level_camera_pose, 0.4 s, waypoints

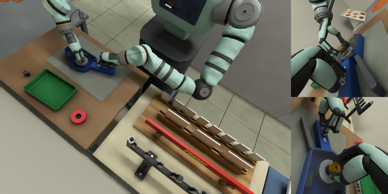R -215 579 463, 0 100 0, 45 1 -89, 17, tips 13 25 104, 21 55 106, 6 54 105. L -115 593 437, -43 90 2, 90 43 -5, 0, tips 18 -37 67, 14 -43 105, 5 -37 62. Base. Camera 1483, 12 89 44, 99 -14 0
R446645366500600500545501411017t500500500i500500500m500500500 L471648359457590502590543495000t500500500i500500500m500500500 B500500500

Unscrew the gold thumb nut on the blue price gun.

R446645365500600500595500468002t501515495i498491498m500494498 L471651359458591502591542495000t500500501i500501499m500500501
